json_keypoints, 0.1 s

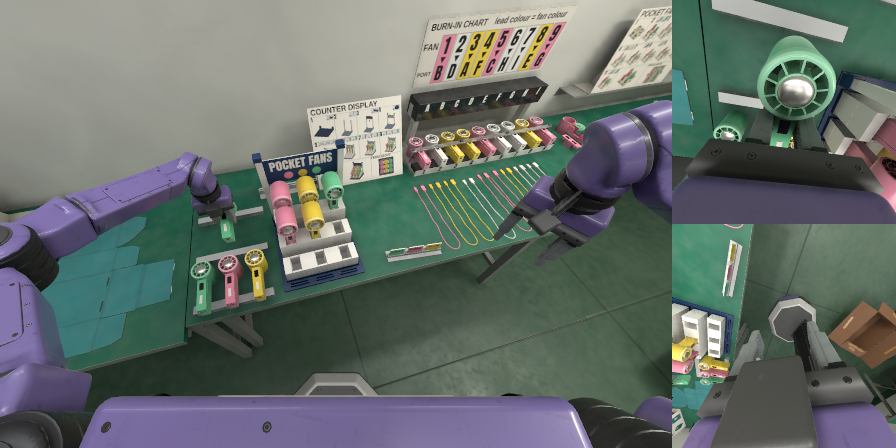R 358 -330 373, -1 0 -100, -71 -71 0, 64. L 587 334 136, 6 -1 -100, 28 -96 2, 30. Base. Head 0 54. Camera 124 1 762, 58 0 -81, 0 -100 0
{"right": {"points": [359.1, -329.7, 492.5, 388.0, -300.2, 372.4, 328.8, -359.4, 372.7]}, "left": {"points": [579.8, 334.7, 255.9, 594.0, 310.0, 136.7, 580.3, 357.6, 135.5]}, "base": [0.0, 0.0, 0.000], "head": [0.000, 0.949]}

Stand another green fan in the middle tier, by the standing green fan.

{"right": {"points": [358.3, -330.2, 492.7, 387.4, -300.6, 372.6, 328.2, -359.9, 372.9]}, "left": {"points": [546.3, 296.8, 316.8, 585.2, 290.7, 203.0, 579.5, 309.9, 201.8]}, "base": [-0.1, 0.0, 0.000]}
